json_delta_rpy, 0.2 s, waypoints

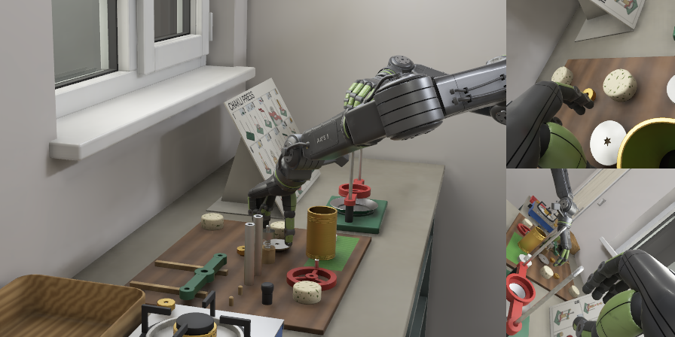R 549 -78 207, 11 58 -81, -15 81 56, 30, tips 15 25 124, 21 69 126, 4 69 125, -12 70 122, -28 72 109. L 492 368 51, 4 -1 -100, -92 38 -4, 85, tips 15 3 124, 23 -96 126, 6 -96 126, -10 -40 66, -21 -39 59. Base. Camera -394 1657 588, 57 -78 -25, -80 -60 2

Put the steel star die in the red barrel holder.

{"right": {"position": {"x": -0.2, "y": -0.2, "z": 0.0}, "rotation": {"roll": 0.0, "pitch": -0.1, "yaw": 0.1}, "thumb": {"thumb_x": 0.0, "thumb_y": -0.4, "thumb_z": 0.1}, "middle": {"middle_x": 0.0, "middle_y": 0.2, "middle_z": 0.1}, "ring": {"ring_x": 0.0, "ring_y": -0.1, "ring_z": 0.0}, "little": {"little_x": 0.1, "little_y": -0.2, "little_z": 0.0}}, "left": {"position": {"x": -2.3, "y": -2.5, "z": -17.4}, "grip": 0.74, "thumb": {"thumb_x": 0.2, "thumb_y": -7.8, "thumb_z": 0.1}, "index": {"index_x": -0.1, "index_y": 7.2, "index_z": 0.0}, "middle": {"middle_x": 0.0, "middle_y": 6.9, "middle_z": 0.0}, "ring": {"ring_x": 0.0, "ring_y": -0.1, "ring_z": 0.2}, "little": {"little_x": 0.2, "little_y": -0.1, "little_z": -0.9}}, "base": {"forward": -0.1, "left": -0.2, "turn_left": 0.0}}
